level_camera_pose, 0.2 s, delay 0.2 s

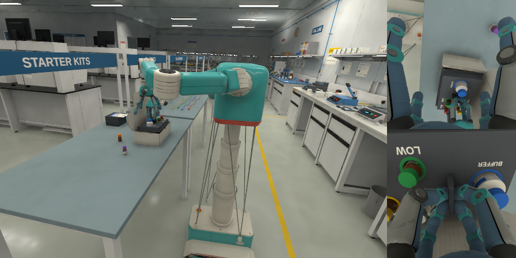R -248 395 1176, -1 99 -10, -83 -7 -56, 6, tips 0 -10 122, 9 0 122, 0 10 122, -11 0 123. L -218 270 941, 0 100 0, -70 0 -72, 126, tips 0 73 124, 73 0 123, 0 -73 123, -73 0 123. Base. Camera 538, 2 36 93, 100 -4 0
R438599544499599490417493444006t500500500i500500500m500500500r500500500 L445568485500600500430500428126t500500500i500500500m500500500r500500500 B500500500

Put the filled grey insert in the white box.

R438603545499600492417495444000t499521485i468499474m498466467r534500472 Lm500501500
